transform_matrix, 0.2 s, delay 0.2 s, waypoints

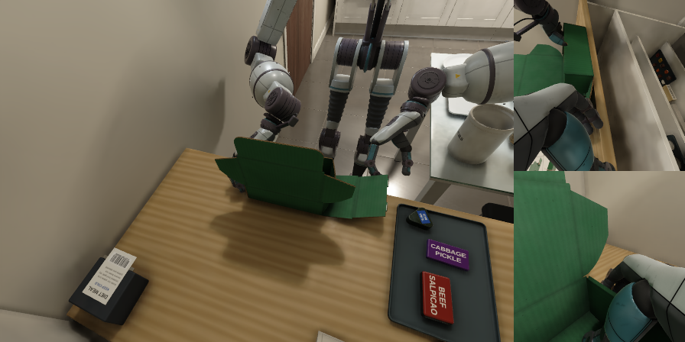R 662 -233 868, 53 22 -82, 55 -82 13, 59, tips 24 20 154, 30 98 155, 6 99 154. L 505 143 867, 65 36 -67, -48 88 1, 60, tips 22 -18 153, 30 -98 155, 6 -98 154. Base. Camera 1033 12 1500, -52 -32 -79, -37 92 -13
right matrix: 0.644 0.550 0.532 0.662 0.521 -0.824 0.221 -0.233 0.560 0.135 -0.818 0.868; gripper: 0.059; thumb: 0.024 0.020 0.154; index: 0.030 0.098 0.155; middle: 0.006 0.099 0.154
left matrix: -0.587 -0.482 0.650 0.505 -0.317 0.876 0.364 0.143 -0.745 0.007 -0.667 0.867; gripper: 0.060; thumb: 0.022 -0.018 0.153; index: 0.030 -0.098 0.155; middle: 0.006 -0.098 0.154
base: 0.000 0.000 0.000

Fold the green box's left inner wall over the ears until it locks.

right matrix: 0.648 0.545 0.532 0.664 0.536 -0.823 0.189 -0.232 0.540 0.163 -0.826 0.852; gripper: 0.070; thumb: 0.007 0.007 0.152; index: 0.030 0.098 0.154
left matrix: -0.693 -0.335 0.638 0.522 -0.274 0.941 0.197 0.126 -0.667 -0.038 -0.744 0.921; index: 0.030 -0.097 0.155
